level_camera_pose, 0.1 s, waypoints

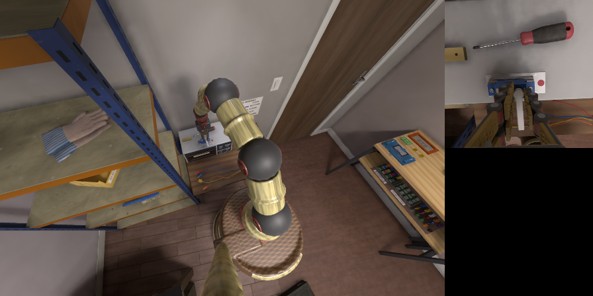R -123 929 604, 0 100 -1, 95 0 30, 15. Base. Camera 1002, 0 88 48, 100 0 0
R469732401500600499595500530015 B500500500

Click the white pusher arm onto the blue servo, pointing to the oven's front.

R469732401500600500595500530040
